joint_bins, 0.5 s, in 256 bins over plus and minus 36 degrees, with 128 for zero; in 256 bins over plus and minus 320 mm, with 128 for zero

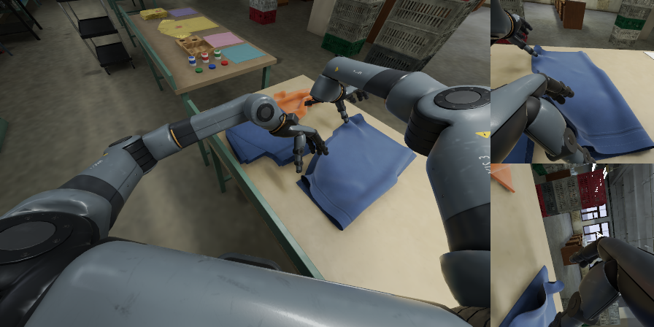R joints 89 34 -99 42 -137 77 -124, 758 -322 882, -7 -70 -71, 88 -39 29, 96, tips 17 -11 122, 28 100 125, 6 105 124, -18 105 122. L joints 51 35 -50 95 -93 55 -153, 448 -134 905, -48 -46 -74, -75 66 8, 96, tips 17 11 122, 29 -104 124, 6 -105 125, -18 -105 121. Torso joints 561. Base. Head 10 55. Camera 122 13 1305, 57 10 -82, 17 -99 0

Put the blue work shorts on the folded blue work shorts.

138 155 133 169 136 130 147 253 128 128 128 128 128 128 128 128 128 128 128 128 146 136 128 132 117 140 143 255 128 128 128 128 128 128 128 128 128 128 128 128 128 128 128 128 128 128
